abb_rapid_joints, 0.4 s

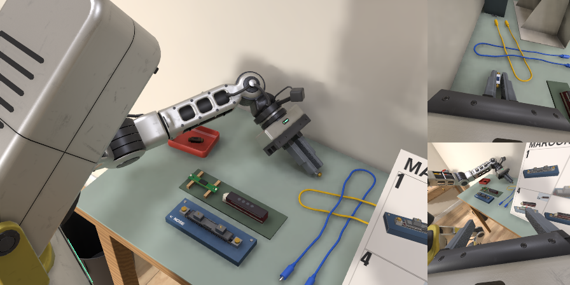R joints -9 48 50 127 -60 91 -34, 308 -289 199, 40 82 -41, 90 -44 0, 110. L joints 56 19 -31 50 -91 75 -71, 621 101 21, 19 -82 -54, -97 -23 0, 11. Torso joints 304. Base. Camera 71 -372 759, 40 61 -69, 82 -57 -3
T_ROB_R: MoveAbsJ [-9.4,48.0,49.9,127.3,-60.3,91.2,-34.0], vmax, fine, tool0;
T_ROB_R: g_MoveTo 110.0;
T_ROB_L: MoveAbsJ [55.9,18.7,-30.9,49.9,-90.7,75.4,-70.6], vmax, fine, tool0;
T_ROB_L: g_MoveTo 10.9;
Set_torso [304.2];
Set_base [0.0,0.0,0.0];

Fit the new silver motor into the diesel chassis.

T_ROB_R: MoveAbsJ [-9.4,48.0,50.0,127.4,-60.3,91.1,-33.9], vmax, fine, tool0;
T_ROB_L: MoveAbsJ [55.0,23.2,-30.8,62.9,-90.2,77.1,-60.5], vmax, fine, tool0;
T_ROB_L: g_MoveTo 6.9;
Set_base [-0.1,0.0,0.0];
